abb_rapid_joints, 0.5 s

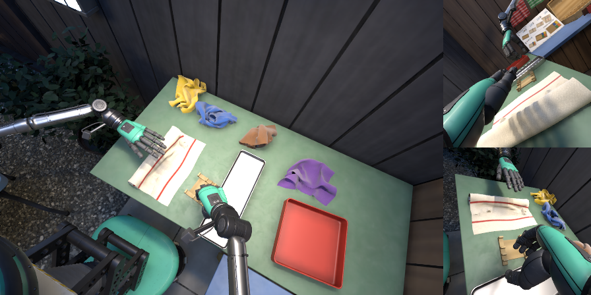R joints 57 87 -74 112 110 -41 -33, 396 -291 880, -13 12 -98, 70 71 -1, 42, tips 15 18 125, 21 75 126, 4 75 125, -13 76 121, -28 77 109. L joints 53 30 -66 67 126 -59 -91, 487 8 825, -4 -48 -88, 7 87 -48, 30, tips 56 -104 74, 27 -143 97, 4 -154 102, -17 -145 97, -40 -123 85. Torso joints 285. Base. Camera 307 -365 1560, 41 15 -90, 45 -89 5
T_ROB_R: MoveAbsJ [56.8,87.3,-74.4,112.4,109.6,-40.8,-33.1], vmax, fine, tool0;
T_ROB_R: g_MoveTo 42.0;
T_ROB_R: Set_thumb [14.7,18.2,124.5];
T_ROB_R: Set_index [21.0,75.4,125.7];
T_ROB_R: Set_middle [3.8,75.0,125.0];
T_ROB_R: Set_ring [-12.6,75.8,121.3];
T_ROB_R: Set_little [-27.8,77.5,109.1];
T_ROB_L: MoveAbsJ [52.5,29.9,-65.5,67.1,125.7,-59.0,-90.7], vmax, fine, tool0;
T_ROB_L: g_MoveTo 29.6;
T_ROB_L: Set_thumb [55.6,-103.8,74.1];
T_ROB_L: Set_index [26.9,-143.0,97.0];
T_ROB_L: Set_middle [4.3,-153.7,101.9];
T_ROB_L: Set_ring [-17.5,-145.1,97.2];
T_ROB_L: Set_little [-40.0,-122.8,85.1];
Set_torso [285.4];
Set_base [0.0,0.0,0.0];

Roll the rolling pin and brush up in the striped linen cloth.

T_ROB_R: g_MoveTo 41.9;
T_ROB_R: Set_thumb [15.0,18.1,124.6];
T_ROB_R: Set_index [20.9,75.8,125.4];
T_ROB_R: Set_middle [3.8,74.5,125.3];
T_ROB_R: Set_ring [-12.5,75.2,121.3];
T_ROB_R: Set_little [-27.8,77.6,109.1];
T_ROB_L: MoveAbsJ [48.6,21.9,-62.3,52.5,127.9,-63.3,-102.1], vmax, fine, tool0;
T_ROB_L: g_MoveTo 29.9;
T_ROB_L: Set_thumb [56.0,-104.4,74.2];
T_ROB_L: Set_index [26.9,-143.2,96.9];
T_ROB_L: Set_middle [4.4,-153.7,101.9];
T_ROB_L: Set_ring [-17.4,-145.3,97.0];
T_ROB_L: Set_little [-40.0,-122.3,85.6];
